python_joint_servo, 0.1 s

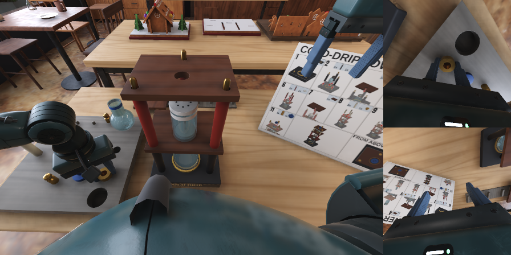R joints 126 74 -92 113 -66 115 -124, 338 -349 1013, 0 1 -100, 21 98 1, 88. L joints 91 55 -103 130 82 -80 95, 335 190 762, 0 0 -100, -32 95 0, 35. Torso joints 250. Base. Head -11 49. Camera 106 -15 1174, 64 -12 -76, -19 -98 0
right.servo_j([2.205, 1.297, -1.613, 1.971, -1.155, 2.015, -2.160])
right.gripper.move(0.088)
left.servo_j([1.584, 0.963, -1.795, 2.276, 1.435, -1.401, 1.653])
left.gripper.move(0.035)
torso.move(0.250)
base.move(0.000, 0.000, 0.000)
head.move(-0.190, 0.858)

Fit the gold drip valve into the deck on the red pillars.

left.servo_j([1.588, 0.963, -1.791, 2.278, 1.441, -1.405, 1.654])
left.gripper.move(0.031)
